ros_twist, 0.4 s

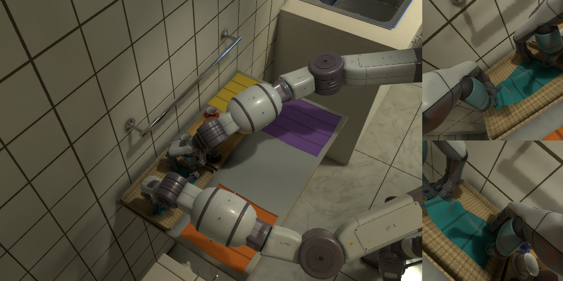R 946 213 26, 0 0 -100, 100 -1 0, 36, tips 22 30 153, 30 86 155, 6 86 154. L 957 393 55, -1 0 -100, -94 33 1, 0, tips 22 -50 152, 29 -70 154, 6 -69 154. Base. Camera 507 987 1278, 24 -58 -78, -94 -35 -2

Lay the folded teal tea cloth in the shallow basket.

right_twist: {linear: {x: 0.000, y: -0.003, z: 0.000}, angular: {x: -0.02, y: 0.00, z: -0.02}}
right_gripper: {position: 0.036}
right_thumb: {thumb_x: -0.003, thumb_y: 0.001, thumb_z: 0.000}
right_index: {index_x: 0.000, index_y: -0.003, index_z: 0.000}
right_middle: {middle_x: 0.000, middle_y: 0.000, middle_z: 0.000}
left_twist: {linear: {x: 0.002, y: 0.000, z: -0.005}, angular: {x: 0.00, y: 0.00, z: 0.00}}
left_gripper: {position: 0.000}
left_thumb: {thumb_x: 0.000, thumb_y: 0.000, thumb_z: 0.000}
left_index: {index_x: 0.000, index_y: 0.000, index_z: 0.000}
left_middle: {middle_x: 0.000, middle_y: 0.000, middle_z: 0.000}
cmd_vel: {linear: {x: 0.000, y: 0.000}, angular: {z: 0.000}}
